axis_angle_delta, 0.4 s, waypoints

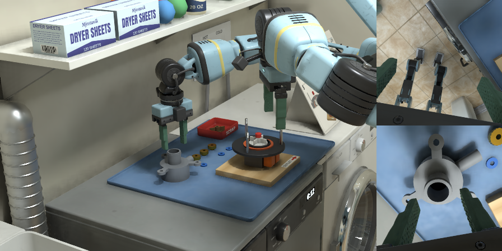R 643 -375 115, 0 0 -100, -85 -53 0, 56. L 432 -20 306, 0 0 -100, 0 -100 0, 110. Base. Camera 735 1301 794, -8 -93 -35, -99 10 -5

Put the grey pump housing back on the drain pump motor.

right position: 0.3 -0.2 -4.5; rotation: 0.00 0.00 -1.00 0.5
left position: 0.0 0.0 0.0
base: 0.0 0.0 0.0
